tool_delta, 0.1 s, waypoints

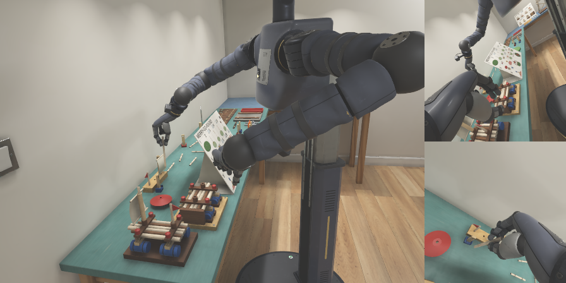R -233 390 1133, 0 100 0, -95 0 32, 0, tips 15 39 124, 24 55 125, 6 53 125, -10 40 64, -21 40 58. L 34 352 704, -5 92 39, 12 39 -91, 20, tips 15 -29 125, 23 -64 125, 7 -65 125, -10 -40 66, -21 -39 60. Base. Camera 620, -2 33 94, 100 7 0

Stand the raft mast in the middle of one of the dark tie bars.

R567341492500500422499t500501499i500499500m500500499r500500501l500500500 L500500500500501501499t500500500m500500500r500499499l501500499 B500500500
